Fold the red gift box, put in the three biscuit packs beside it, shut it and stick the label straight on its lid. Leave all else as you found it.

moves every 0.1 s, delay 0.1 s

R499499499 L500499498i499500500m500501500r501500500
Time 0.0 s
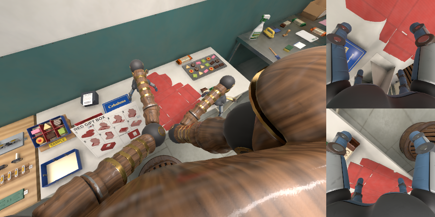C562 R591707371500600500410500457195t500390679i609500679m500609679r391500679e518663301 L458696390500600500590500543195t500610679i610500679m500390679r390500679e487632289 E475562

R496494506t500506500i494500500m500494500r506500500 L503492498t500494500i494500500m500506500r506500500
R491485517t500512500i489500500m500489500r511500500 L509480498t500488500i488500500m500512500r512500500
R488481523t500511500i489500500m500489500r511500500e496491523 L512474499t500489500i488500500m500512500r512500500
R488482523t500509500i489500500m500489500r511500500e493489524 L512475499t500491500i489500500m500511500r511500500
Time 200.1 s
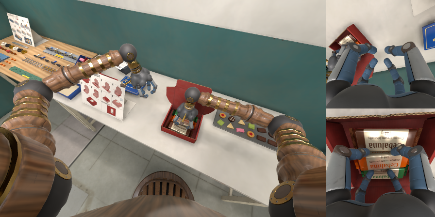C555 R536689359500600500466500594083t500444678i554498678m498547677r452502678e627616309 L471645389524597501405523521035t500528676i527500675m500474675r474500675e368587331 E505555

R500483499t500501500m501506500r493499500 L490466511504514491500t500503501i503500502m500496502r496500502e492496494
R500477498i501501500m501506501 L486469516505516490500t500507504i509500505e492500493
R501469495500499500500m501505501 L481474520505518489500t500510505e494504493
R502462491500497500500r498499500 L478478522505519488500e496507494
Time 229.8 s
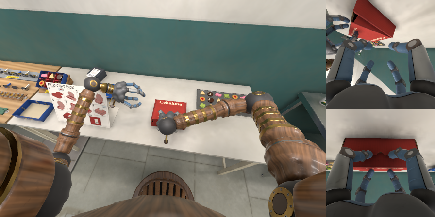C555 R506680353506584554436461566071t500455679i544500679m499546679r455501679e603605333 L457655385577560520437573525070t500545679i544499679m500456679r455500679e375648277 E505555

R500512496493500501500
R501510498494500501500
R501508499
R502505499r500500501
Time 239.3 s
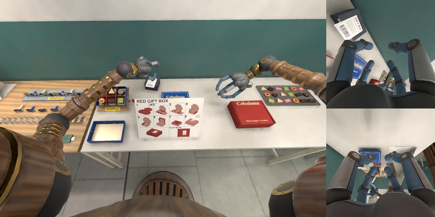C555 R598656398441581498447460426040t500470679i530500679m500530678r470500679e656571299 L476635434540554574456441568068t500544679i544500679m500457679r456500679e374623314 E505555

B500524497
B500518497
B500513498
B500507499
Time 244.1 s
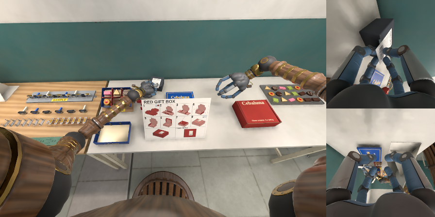C555 R598657398441581498447459426040t500470679i530500679m500530678r470500679e653571299 L477685440543547577454438563019t500521679i520500679m500482679r477500679e385644301 E505555

Lt500495500i494500499m500506499r506500499
Lt500495500i494500500r506500500
Lt500495500m500503500r506500500
Lt500499500i499500500m500501500r501500500
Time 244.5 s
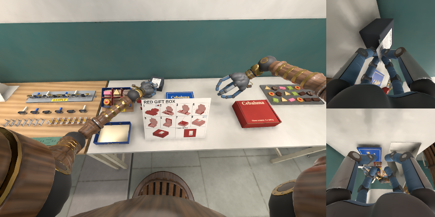C555 R598657398441581498447459426040t500470679i530500679m500530678r470500679e653571299 L477685440543547577454438563009t500515679i514500679m500487679r484500679e385645301 E505555

Lt500497497i494500496m500507496r506499496
Lt500493495i489500492m500512492r510499492
Lt500491495i487500492m500514492r513499492
Lt500492496i487500492m500513492r513498492
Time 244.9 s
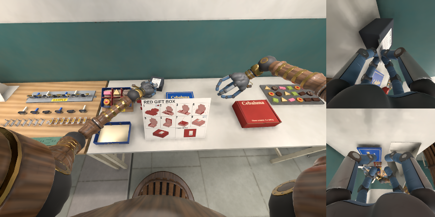C555 R598657398441581498447459426040t500470679i530500679m500530678r470500679e653571299 L477685440543547577454438563004t500513678i512501678m500489678r486502678e385645301 E505555

Lr512497493
L499498499r512496493
L499494498
L498487498m501512493
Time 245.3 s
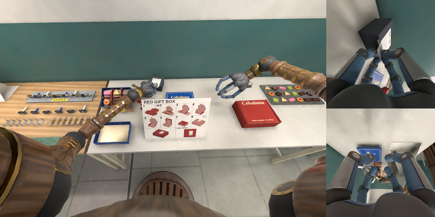C555 R598657398441581498447459426040t500470679i530500679m500530678r470500679e653571299 L477684440543547577454438563003t500512677i512500678m500490677r487502677e385644301 E505555

L498480497
L498472495502500499500t500494496i485504491r511499494
L498466493i481506489m499512493
L497462492503500499500
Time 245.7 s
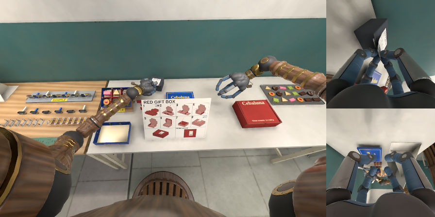C555 R598657397441581498447459426040t500470679i530500679m500530678r470500679e653571297 L477677438543546578454438563000t500510676i513498679m501491677r488501676e383643300 E505555

L498465493502500499500t500496497i488500493m500510494r509499495e495496501
L500460497t500495497i487500492m500511493r510499494
L500454501499500500500t500497499i491500495m500507496r506499497
L500449504497500502500
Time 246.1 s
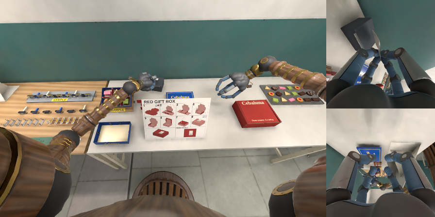C555 R598657398441581498447459426040t500470679i530500679m500530678r470500679e653571299 L477659437543544579453437562000t500511676i512500678m500491677r488501676e380640302 E505555

L501447505496500502500
L501450506497500501500t500497498
L501458507498500501500
L501475504
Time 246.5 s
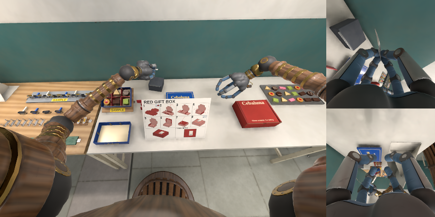C555 R598657398441581498447459426040t500470679i530500679m500530678r470500679e653571299 L477638440542549576454439565001t500511677i512500678m500491677r488501677e375627313 E505555

L499491501
hold
hold
hold
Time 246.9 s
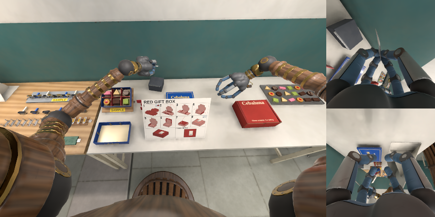C555 R598657398441581498447459426040t500470679i530500679m500530678r470500679e653571298 L477634441541550576455439565001t500511677i512500678m500491677r488501677e374622317 E505555

hold
hold
L499500498
hold
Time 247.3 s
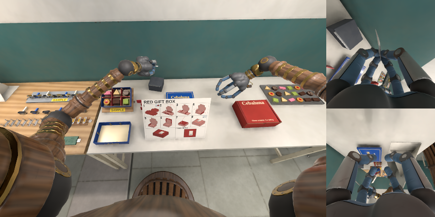C555 R598657398441581498447459426040t500470679i530500679m500530678r470500679e653571298 L477634441542550576455439565001t500511677i512500678m500491677r488501677e374622317 E505555

hold
hold
B500498500
B499493500
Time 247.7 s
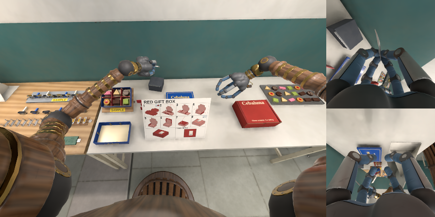C555 R598657398441581498447459426040t500470679i530500679m500530678r470500679e653571298 L477634441542550576455439565001t500511677i512500678m500491677r488501677e374622317 E505555

B498487500
B498479500
B497472500
L503499499 B496466501
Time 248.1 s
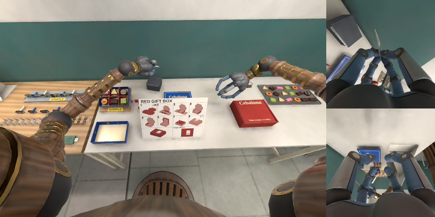C555 R598656398441581498446460426040t500470679i530500679m500530678r470500679e653571299 L478634441542550576454439565001t500511677i512500678m500491677r488501677e374622317 E505555

B495460501
B494455500
B494451500
B494447500
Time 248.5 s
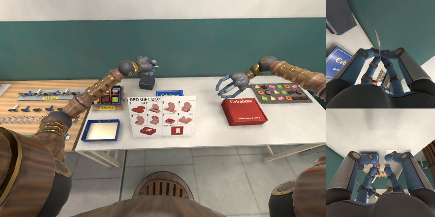C555 R598657398441581498447459426040t500470679i530500679m500530678r470500679e651571299 L477634441542550576455439565001t500511677i512500678m500491677r488501677e372622317 E505555

B493443501
B492440501
B492438500
B493437500
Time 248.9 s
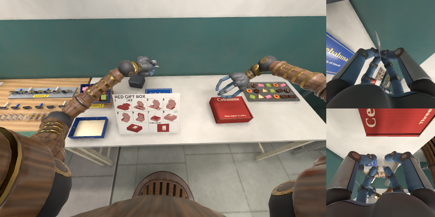C555 R598657398441581498447459426040t500470679i530500679m500530678r470500679e650571299 L477634441542550576455439565001t500511677i512500678m500491677r488501677e371622317 E505555

B493436500
B492437501
B492439501
B493441500
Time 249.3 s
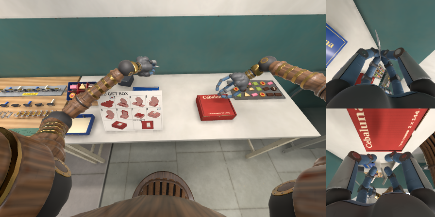C555 R598657398441581498447459426040t500470679i530500679m500530678r470500679e650571299 L477634441541550576455439565001t500511677i512500678m500491677r488501677e370622317 E505555

B493444500
B494447501
B494451501
B495456500
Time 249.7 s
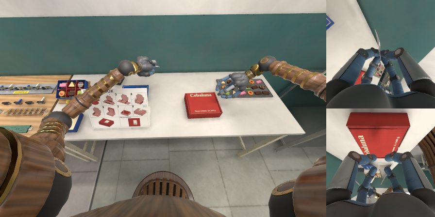C555 R597657398441581498447459426040t500470679i530500679m500530678r470500679e650571299 L477634441541550576455439565001t500511677i512500678m500491677r488501677e371622317 E505555

B495462500
B496468500
B497475500
B498482500
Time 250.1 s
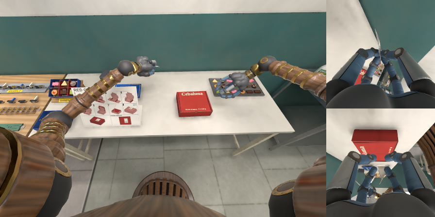C555 R597657398441581498447459426040t500470679i530500679m500530678r470500679e651571299 L477634441541550576455439565001t500511677i512500678m500491677r488501677e372622317 E505555

B499488500
hold
hold
hold
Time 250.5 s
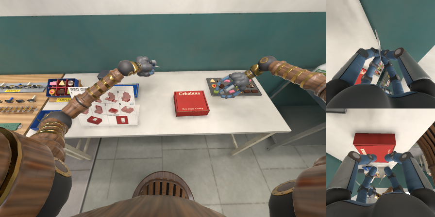C555 R597657398441581498447459426040t500470679i530500679m500530678r470500679e652571299 L477634441541550576455439565001t500511677i512500678m500491677r488501677e373622317 E505555

hold
hold
hold
hold
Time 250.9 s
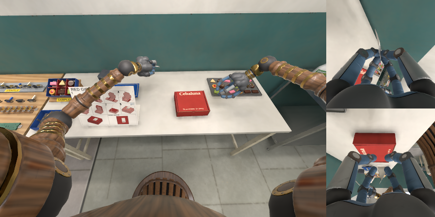C555 R598657398441581498447459426040t500470679i530500679m500530678r470500679e654571298 L477634441542550576455439565001t500511677i512500678m500491677r488501677e374622317 E505555

hold
hold
R492501503 L510505490501499500500
R485503507 L523512480501497499500
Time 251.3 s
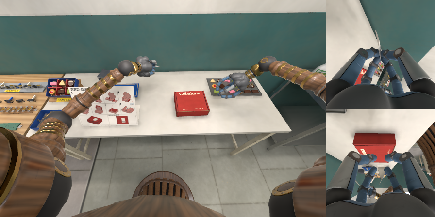C555 R598657398441581498447459426040t500470679i530500679m500530678r470500679e653571298 L478634441541550576454439565001t500511677i512500678m500491677r488501677e374622317 E505555

R479505511 L535518471502496499500i490500494m501508495r507499496
R475506514e484505522 L541522466503496499500
R473506515e483504522 L544523464503495499500t500495497i489500493m501509494r508499495
R473506515e482506523 L544523464502495499500t500496498i490500494m500508496r507499496
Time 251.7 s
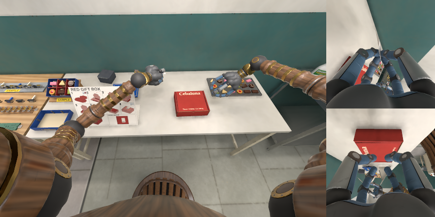C555 R588660404441581498447459426040t500470679i530500679m500530678r470500679e649573304 L494643428538547580450438560001t500511677i512500678m500491677r488501677e384636312 E505555

R473506514e482507521 L544523464502495498500
R473506515e481508520 L544523464503495498500i489500494m500509495r508499496
R474506515e480508521 L544522464503495499500t500494497i487500493m501511494r510499495
R473506515e479507520 L545523465503495499500t500495497i489500493m501509494r508499495
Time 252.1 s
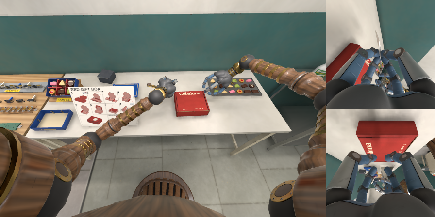C555 R577663411441581498447459426040t500470679i530500679m500530678r470500679e642575313 L514653413533543584444437554001t500511677i512500678m500491677r488501677e402651304 E505555

R473506515e478507521 L545523467503495499500t500496498i490500494m501508495r507499496
R474506514 L546522468502496499500t500496497i489500493m500509494r508499495
R479505511 L546520474502496499500t500495497i488500493m500511494r510499495e536505502
R485502508501501499500 L545517480502497499500m500510494r509499495e534498511
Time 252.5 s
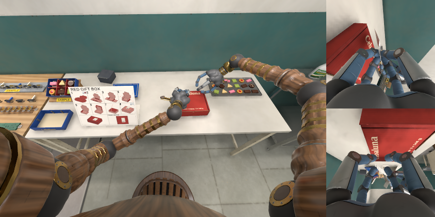C555 R566666417441581498447459426040t500470679i530500679m500530678r470500679e633578321 L534663399527541587440436548001t500511677i512500678m500491677r488501677e421661296 E505555

R491501504 L540512488t500496498i490500494m501508495r507499496e530495515
L533508495t500495497i489500493m501509494r509499495
L519503499t500494497i487500493m501511494r510499494
L506500499500500500500i487500492m500511493
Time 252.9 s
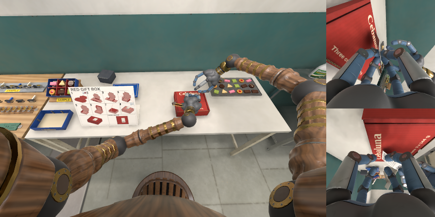C555 R563667419441581499446460426040t500470679i530500679m500530678r470500679e630579323 L551669396525539588439436546001t500511677i512500678m500491677r488501677e434659301 E505555

Li488500493m500510494
Lt500497498i491500495m500507496r506499497
hold
hold
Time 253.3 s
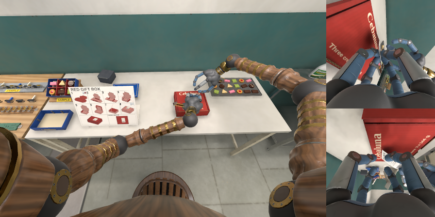C555 R563667419442581499446460426040t500470679i530500679m500530678r470500679e631578323 L551669396525539588439436546001t500511677i512500678m500491677r488501677e435659303 E505555

hold
R498498499
hold
hold
hold
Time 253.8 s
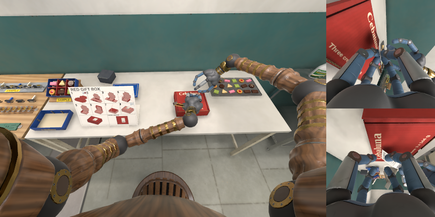C555 R562667419441581499446460426040t500470679i530500679m500530678r470500679e630578323 L551669396525539588439436546001t500511677i512500678m500491677r488501677e435659302 E505555

L502501498500499499500
R498499498 L505504497499497498500
R493501496 L504508496498498499500
R488504494 L501510496497499500500
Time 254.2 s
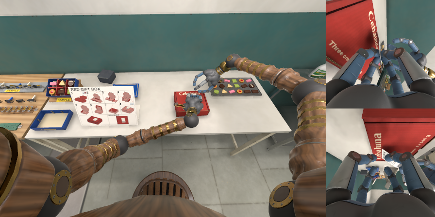C555 R562667419441581499446460426040t500470679i530500679m500530678r470500679e631578323 L553670395524539589437437545001t500511677i512500678m500491677r488501677e437659303 E505555

R482506491 L498513495495500499500
R479507490 L498515495494500499500
R478508489e495505504 L498514496492500499500
R479510489e495506503 L499511497490500499500
